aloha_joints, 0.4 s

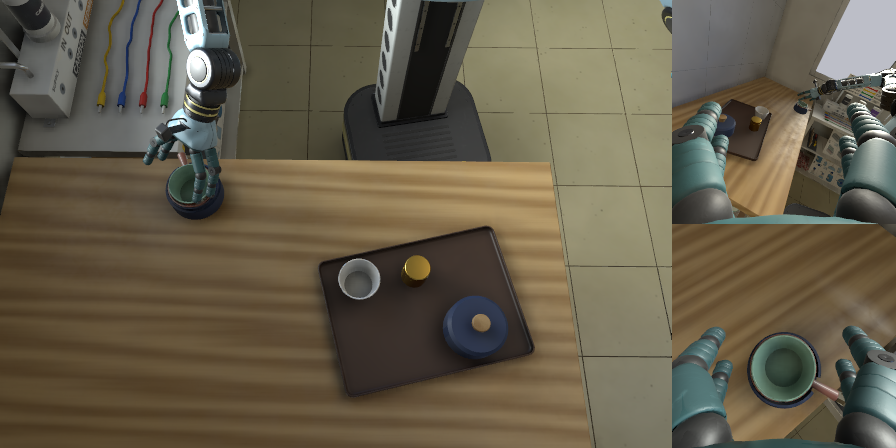R joints 58 120 -90 121 -141 40 -7, 330 -618 114, 44 -48 -76, -74 -67 0, 108, tips 19 -62 131, 19 62 131, -19 62 131, -19 -62 131. L joints 29 37 3 97 -60 86 -123, 483 191 349, 10 -99 -7, -93 -12 34, 112, tips 19 66 131, 19 -66 131, -19 -66 131, -19 66 131. Torso joints 634. Base. Camera 810 -411 1030, -34 6 -94, 17 99 1
[0.499, 0.645, 0.056, 1.692, -1.043, 1.500, -2.154, 1.00, 0.019, 0.066, 0.131, 0.019, -0.066, 0.131, -0.019, -0.066, 0.131, -0.019, 0.066, 0.131, 1.020, 2.101, -1.576, 2.116, -2.456, 0.699, -0.119, 0.97, 0.019, -0.062, 0.131, 0.019, 0.062, 0.131, -0.019, 0.062, 0.131, -0.019, -0.062, 0.131, 0.634, 0.000, 0.000, 0.000]

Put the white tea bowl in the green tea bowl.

[0.499, 0.644, 0.055, 1.690, -1.043, 1.500, -2.155, 1.00, 0.019, 0.066, 0.131, 0.019, -0.066, 0.131, -0.019, -0.066, 0.131, -0.019, 0.066, 0.131, 1.024, 1.996, -1.523, 2.168, -2.479, 0.796, -0.111, 0.87, 0.019, -0.057, 0.131, 0.019, 0.055, 0.131, -0.019, 0.057, 0.131, -0.019, -0.056, 0.131, 0.634, 0.000, 0.000, 0.000]
